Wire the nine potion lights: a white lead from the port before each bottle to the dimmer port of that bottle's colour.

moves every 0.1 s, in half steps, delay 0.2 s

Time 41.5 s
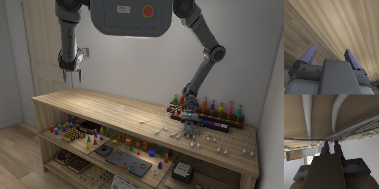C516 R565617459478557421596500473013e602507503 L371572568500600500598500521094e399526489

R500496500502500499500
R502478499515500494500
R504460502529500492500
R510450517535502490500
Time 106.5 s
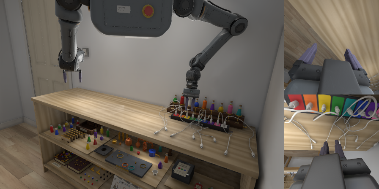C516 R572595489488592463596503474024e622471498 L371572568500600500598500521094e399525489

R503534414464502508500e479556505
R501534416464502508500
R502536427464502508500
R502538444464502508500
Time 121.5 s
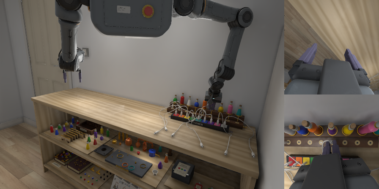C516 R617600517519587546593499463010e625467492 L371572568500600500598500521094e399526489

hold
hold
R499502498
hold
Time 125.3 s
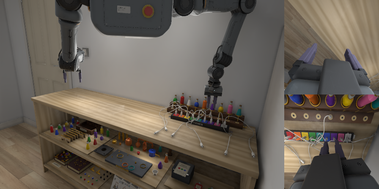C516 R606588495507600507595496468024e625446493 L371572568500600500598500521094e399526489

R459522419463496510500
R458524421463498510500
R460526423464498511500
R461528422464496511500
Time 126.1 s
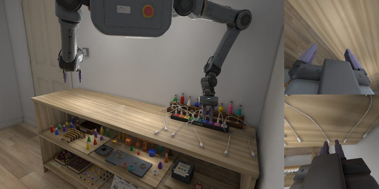C516 R588597460491588453597497476024e624467494 L371572568500600500598500521094e399526489

R462534426464496511500
R470536441465496510500
R479538461465496510500
R490532483477498506500
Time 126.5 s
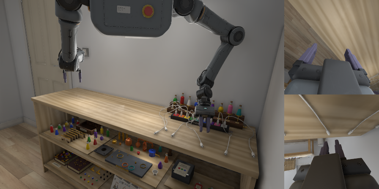C516 R580605444486571431598499479024e618487494 L371572568500600500598500521094e399526489

R497524495
hold
hold
hold
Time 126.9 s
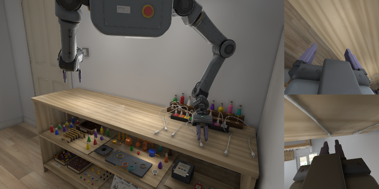C516 R577612438484557420598500481024e610501494 L371572568500600500598500521094e399526489

R500502500
R500502500
hold
hold
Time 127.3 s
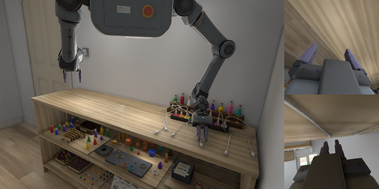C516 R577612438484558420598500481024e610501494 L371572568500600500598500521094e399526489

R500508500
R501518502
R500522500
R500520500500498500500
R500512500
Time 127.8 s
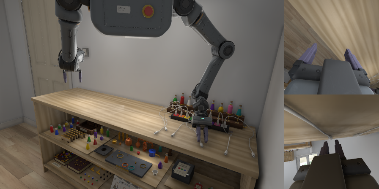C516 R577614438484558420598500481024e609503494 L371572568500600500598500521094e399526489

hold
hold
hold
R500500500500500500477
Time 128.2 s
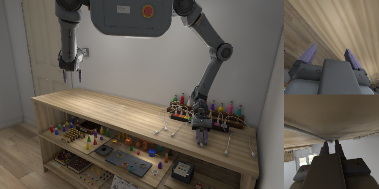C516 R577617438485558420598500482024e607505494 L371572568500600500598500521094e399526489

hold
hold
hold
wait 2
R500496500
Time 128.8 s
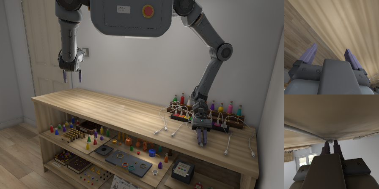C516 R577617438485558420598500482011e607505494 L371572568500600500598500521094e399526489

R503470510515502497500
R505438524530502493500
R515424551535502490500
R513430577534502493500
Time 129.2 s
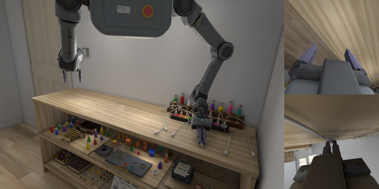C516 R577614439485561422598500481011e610501494 L371572568500600500598500521094e399526489

R514434588533502494500
R516434587534502493500
R517434589534502493500
R516438592534502493500
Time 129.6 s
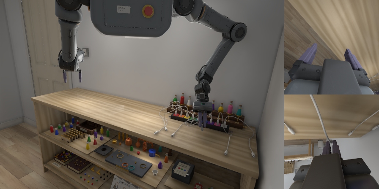C516 R580599454489580441598498480011e622477494 L371572568500600500598500521094e399526489

R517446599536502492500
R517456603537502490500
R520470606537502490500
R519480609537502493500e499462488
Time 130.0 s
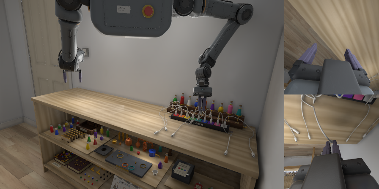C516 R584585475494593465598498478011e625455495 L371572568500600500598500521094e399526489

R519488612537502493500
R520492614539502492500
R519500609537502490500
R519510605537502490500
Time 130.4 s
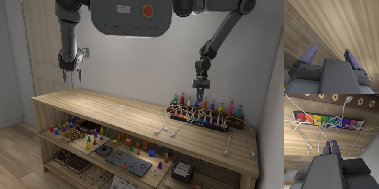C516 R588580499500600492597498476011e625445493 L371572568500600500598500521094e399525489

R514532588539502492500
R511556571539502492500
R508576549537500490500
R503584532537500490500
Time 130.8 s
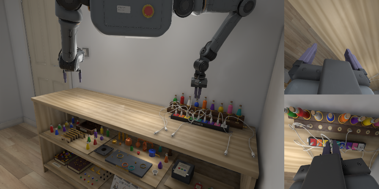C516 R592582522507598521597499474011e625448493 L371572568500600500598500521094e399525489

R501582512537502490500
R499574496537502490500
R499546488525502494500
hold
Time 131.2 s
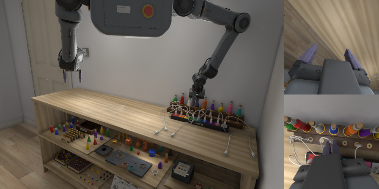C516 R593599530514587547596500473011e623471494 L371572568500600500598500521094e399525489

R502502499
hold
hold
hold
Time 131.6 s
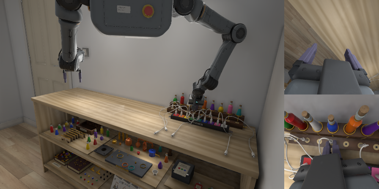C516 R594605529517581556596500472011e621482492 L371572568500600500598500521094e399525489

R500510500
R502518499
R500518497
R500516497
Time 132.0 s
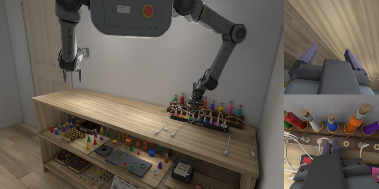C516 R593606529516581556596500472011e620483492 L371572568500600500598500521094e399525489

R498516497
R497518495
R497520495
R497518495
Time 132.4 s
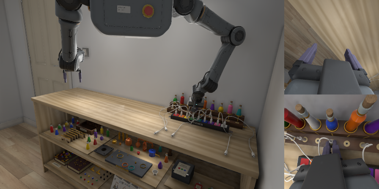C516 R593609529517581557596500472011e619486492 L371572568500600500598500521094e399525489

R497514495
hold
R498506497
R499500498
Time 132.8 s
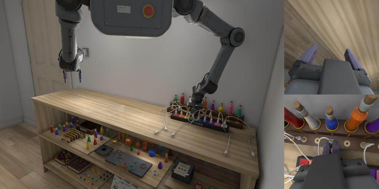C516 R593610529517580557596500472011e619487492 L371572568500600500598500521094e399525489

R500498500
hold
hold
R500498500500500500513
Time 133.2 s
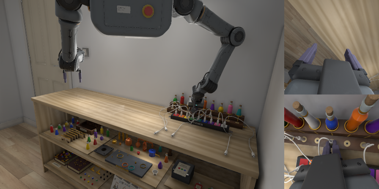C516 R593610529516581556596500472011e619486492 L371572568500600500598500521094e399526489

hold
hold
hold
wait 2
R498490494491498501500
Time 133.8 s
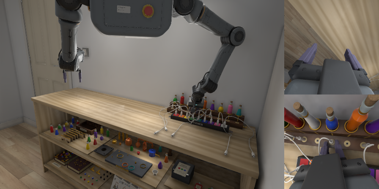C516 R593610529516581556596500472024e619486492 L371572568500600500598500521094e399525489

R494472485476498505500
R487452482467498506500
R476442477463496507500
R466438473461496508500
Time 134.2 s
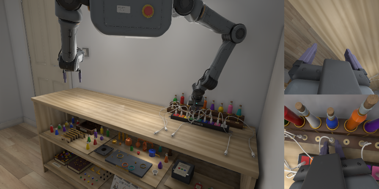C516 R593607527515586549596499473024e621480493 L371572568500600500598500521094e399525489

R460436472461496508500
R455446468461498508500
R452460463461498508500
R447480457461496508500
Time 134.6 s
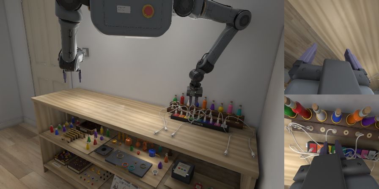C516 R586594522509597524597497476024e624462495 L371572568500600500598500521094e399525489

R443498452461496508500
R438512448461498508500
R440518447462498505500
R439522445462496505500
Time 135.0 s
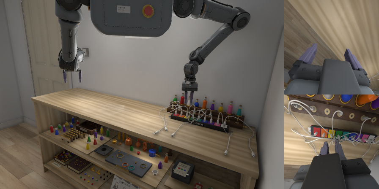C516 R575588513503600496598497479024e624464498 L371572568500600500598500521094e399525489

R437526447463496507500e466576532
R438528448463498507500
R441528449463498507500
R442532446461496508500
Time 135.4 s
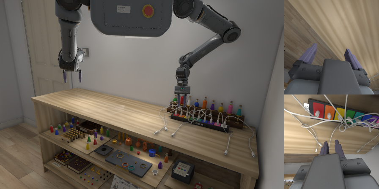C516 R561593501498595468598496482024e617481504 L371572568500600500598500521094e399525489

R443534448461496508500
R442534450463498507500
R442534450463498507500
R451538456464496508500e424562525
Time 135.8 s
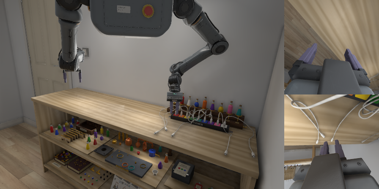C516 R548600489494582443599497486024e606498509 L371572568500600500598500521094e399525489

R465540468464496508500e418550537
R481534487474498504500e430534536
R493526497488500501500e457516523
R502516499e483504510
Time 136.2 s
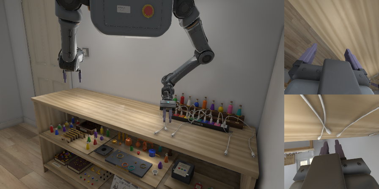C516 R538608480491562422599500488024e589512515 L371572568500600500598500521094e399525489

R503508500
hold
hold
hold
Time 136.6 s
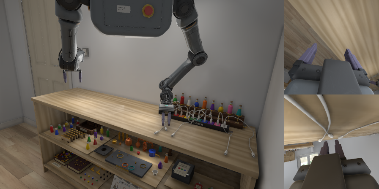C516 R537612479491557419599500488024e583514518 L371572568500600500598500521094e399525489

R502508499500498500500
R504518499e486506508
R502520499500498500500e484504512
R500518500e484504509
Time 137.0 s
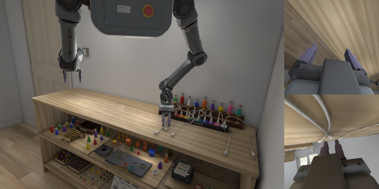C516 R537614479492557419599499489024e583514518 L371572568500600500598500521094e399525489

R500512500
hold
hold
hold
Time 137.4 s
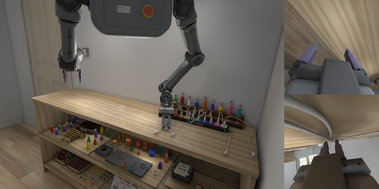C516 R538617479492558419599500490024e580515520 L371572568500600500598500521094e399525489

R500500500500500500477
hold
hold
hold
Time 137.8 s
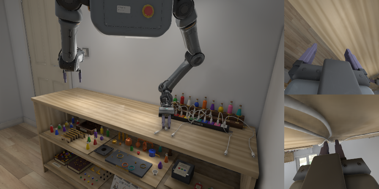C516 R538617479492558419599500490024e580515520 L371572568500600500598500521094e399525489

hold
hold
hold
R505480504510500497500
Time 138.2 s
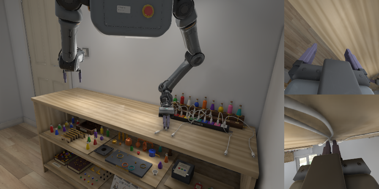C516 R538617479492557419599499490010e580515520 L371572568500600500598500521094e399525489

R512450506525502494500
R531430519534504493500
R552428534535506494500
R564430545535506494500
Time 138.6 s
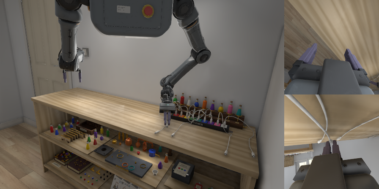C516 R540610480493568427599498489010e588510519 L371572568500600500598500521094e399525489

R569430544534504493500
R569432544534504493500
R570434546537504493500
R574442548537504493500
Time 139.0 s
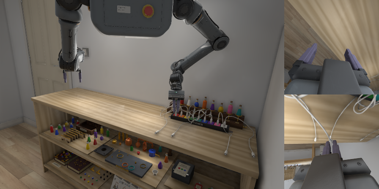C516 R554594490495585448599496484011e609490513 L371572568500600500598500521094e399525489

R576454551536504492500
R580468553536504492500
R583478554536504492500
R586486554537504493500
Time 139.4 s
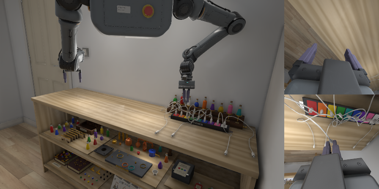C516 R570582501500597474598495480011e622468502 L371572568500600500598500521094e399525489

R585492557537504493500
R580504553537504493500
R573518551539506492500e504476478
R564538541539506492500e501508494
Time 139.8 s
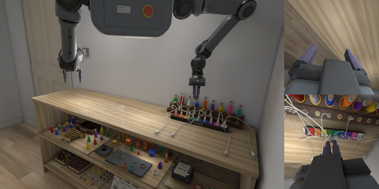C516 R589580513505600501597495475011e626450492 L371572568500600500598500521094e399525489

R553558533539504492500e501540512
R537572520537504490500
R524574513539504492500
R510574500537504493500
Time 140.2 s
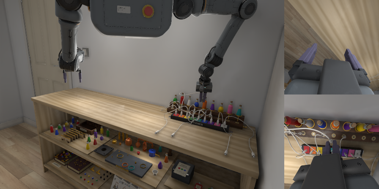C516 R603589522512595529596497471011e626451490 L371572568500600500598500521094e399526489

R503570493536504492500
R494552492528504495500
R493524493513502498500
hold
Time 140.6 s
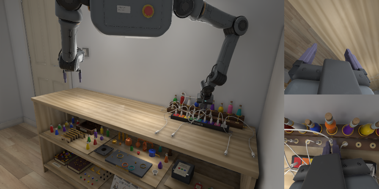C516 R605604522519583552595499467011e623473496 L371572568500600500598500521094e399525489

hold
hold
hold
R498504501
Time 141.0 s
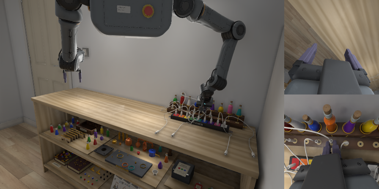C516 R605605522520581555594500467011e621479496 L371572568500600500598500521094e399525489

R498512501
R497518500
R499518498
R499516498
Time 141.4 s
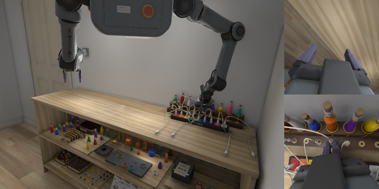C516 R605607522519581555594500467011e620480496 L371572568500600500598500521094e399525489

R498516497
R498518497
R495522493
R494524492
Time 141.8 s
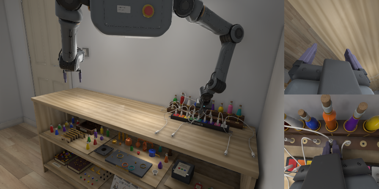C516 R605609522520580556594500467011e619483496 L371572568500600500598500521094e399525489

hold
R494520492
R497512495
R498506497
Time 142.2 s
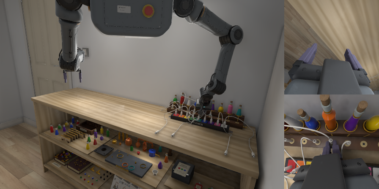C516 R605610522521579558594500466011e618485496 L371572568500600500598500521094e399525489

R498504497
hold
hold
R497510495498506501500
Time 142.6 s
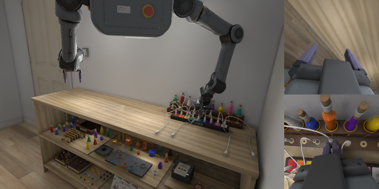C516 R605610522520581556594500467011e619484496 L371572568500600500598500521094e399525489

R495516493498510501500
R495520493496496501500
R497522492494480502500
R494522492494494502500
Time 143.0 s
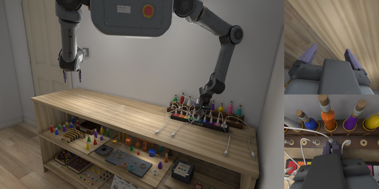C516 R605610522522580556593500463011e619485496 L371572568500600500598500521094e399525489

R493522493494516502500
R494522492494504502500
R495522493492482503500
R495522493492492503500
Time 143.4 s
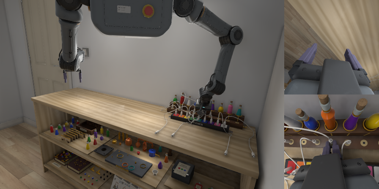C516 R605610522522579557593500463011e618486496 L371572568500600500598500521094e399525489

R494520495493510500500
hold
R495516496495498503500
R498510497
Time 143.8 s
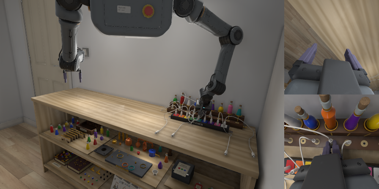C516 R605611522521580557594499466011e618486495 L371572568500600500598500521094e399525489

R499502498
R497500500
hold
hold
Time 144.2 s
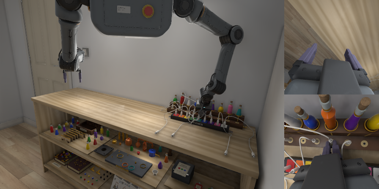C516 R605611522519581556594500467011e619485495 L371572568500600500598500521094e399525489

R497500500500500500510
R497500500500500500505
hold
R500500500
R504498502
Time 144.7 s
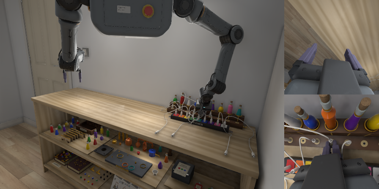C516 R605611522520581555594500467017e619484496 L371572568500600500598500521094e399525489

R502492503
R501490504
hold
hold
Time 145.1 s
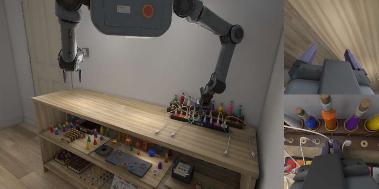C516 R605610522519581555594500467016e619483496 L371572568500600500598500521094e399525489

hold
hold
hold
R500500500500500500485
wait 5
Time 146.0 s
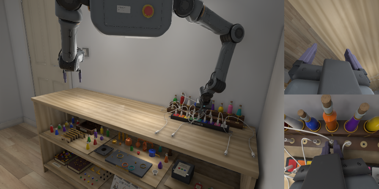C516 R605609523519581555594500467016e619483496 L371572568500600500598500521094e399525489

R500504500
R499510498e496506508
R498514497
R497518495
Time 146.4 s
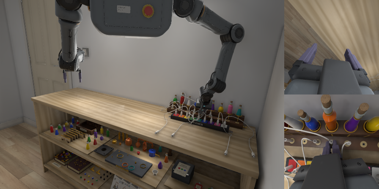C516 R605609522519581555594500467011e619483496 L371572568500600500598500521094e399525489

hold
R497516495
R498512497
R499504498
